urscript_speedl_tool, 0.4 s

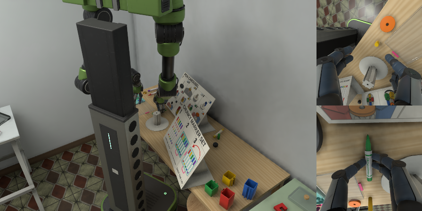R -21 1151 1630, 0 100 0, 45 0 -89, 10, tips 0 -15 145, 12 13 146, -12 12 146. L -186 1036 1558, -11 96 -25, 40 27 88, 75, tips 0 47 145, 12 -46 147, -12 -46 147. Base. Camera 1169, -2 56 83, 100 3 0

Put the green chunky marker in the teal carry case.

speedl(in_tool([0.000, 0.000, 0.000, 0.00, 0.00, 0.00]), a=5) # right
rq_move(218) # right
set_thumb([0.000, -0.028, 0.006]) # right
set_index([0.000, 0.025, 0.006]) # right
set_middle([0.000, 0.025, 0.006]) # right
speedl(in_tool([0.000, 0.000, 0.000, 0.00, 0.00, 0.00]), a=5) # left
rq_move(181) # left
set_thumb([0.000, -0.037, 0.000]) # left
set_index([0.000, 0.035, 0.000]) # left
set_middle([0.000, 0.035, 0.000]) # left
set_base([0.000, 0.000, 0.000])
